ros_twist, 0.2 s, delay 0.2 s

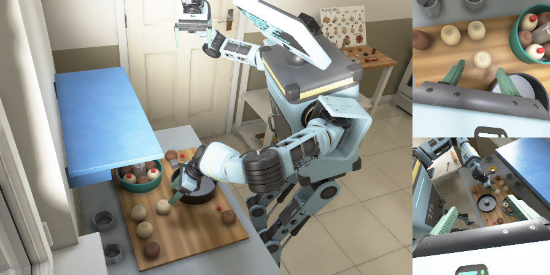R 420 -195 520, 3 82 -57, 100 -3 1, 110. L 527 177 110, 54 -7 -84, -17 -99 -3, 70. Base. Camera 611 1079 1052, -16 -78 -60, -99 16 6

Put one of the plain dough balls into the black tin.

right_twist: {linear: {x: 0.000, y: 0.000, z: 0.000}, angular: {x: 0.00, y: 0.00, z: 0.00}}
right_gripper: {position: 0.110}
left_twist: {linear: {x: 0.150, y: 0.152, z: -0.052}, angular: {x: 0.06, y: 0.41, z: -0.19}}
left_gripper: {position: 0.070}
cmd_vel: {linear: {x: 0.000, y: 0.000}, angular: {z: 0.00}}
